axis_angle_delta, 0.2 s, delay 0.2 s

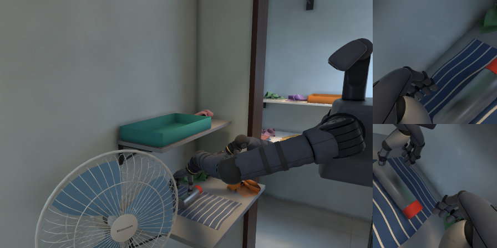R 621 -83 881, 17 -1 -98, 92 36 16, 67, tips 15 6 124, 21 87 126, 4 89 125, -12 87 122, -27 86 110. L 697 96 844, 8 0 -100, -98 18 -8, 60, tips 16 -11 125, 21 -86 126, 4 -86 125, -13 -86 121, -27 -88 109. Base. Camera 50 1109 1419, 52 -83 -21, -85 -53 0

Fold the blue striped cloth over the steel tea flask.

right position: 5.5 3.0 -2.8; rotation: 0.23 0.01 -0.97 3.2; gripper: 5.3; thumb: 0.0 0.7 0.0; index: 0.0 -0.7 0.0; middle: 0.0 -0.8 0.0; ring: 0.0 -0.8 0.0; little: -0.1 -0.2 -0.1
left position: 0.4 2.8 0.1; rotation: 0.07 -0.51 -0.86 7.8; gripper: 3.9; thumb: 0.0 -1.1 -0.1; index: 0.0 0.9 -0.1; middle: 0.0 0.7 0.0; ring: 0.0 0.7 0.0; little: -0.1 0.6 0.0
base: 0.0 0.0 0.0
